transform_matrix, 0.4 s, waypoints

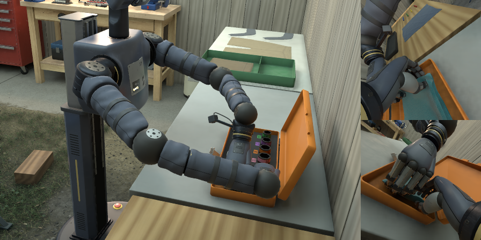R 615 -181 35, -3 41 -91, -7 91 41, 17, tips 15 31 124, 21 63 125, 4 63 125, -13 62 122, -27 65 109. L 529 -186 36, 0 0 -100, -8 100 0, 17, tips 15 -31 124, 21 -63 125, 4 -63 125, -13 -62 121, -27 -65 110. Base. Camera 667 -1181 726, -27 86 -44, 94 32 5
right matrix: -0.997 -0.071 -0.030 0.615 -0.077 0.909 0.410 -0.181 -0.002 0.411 -0.912 0.035; gripper: 0.017; thumb: 0.015 0.031 0.124; index: 0.021 0.063 0.125; middle: 0.004 0.063 0.125; ring: -0.013 0.062 0.122; little: -0.027 0.065 0.109
left matrix: -0.997 -0.076 0.002 0.529 -0.076 0.997 -0.004 -0.186 -0.001 -0.004 -1.000 0.036; gripper: 0.017; thumb: 0.015 -0.031 0.124; index: 0.021 -0.063 0.125; middle: 0.004 -0.063 0.125; ring: -0.013 -0.062 0.121; little: -0.027 -0.065 0.110
base: 0.000 0.000 0.000

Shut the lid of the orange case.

right matrix: -0.999 -0.045 -0.024 0.616 -0.051 0.918 0.393 -0.192 0.004 0.394 -0.919 0.078; gripper: 0.053; thumb: 0.015 0.010 0.124; index: 0.021 0.085 0.125; middle: 0.004 0.085 0.125; ring: -0.013 0.083 0.122; little: -0.028 0.083 0.109
left matrix: -0.995 -0.102 0.002 0.523 -0.102 0.995 -0.005 -0.177 -0.002 -0.005 -1.000 0.085; gripper: 0.020; thumb: 0.015 -0.028 0.124; index: 0.021 -0.068 0.125; middle: 0.004 -0.067 0.125; ring: -0.013 -0.066 0.121; little: -0.028 -0.069 0.109
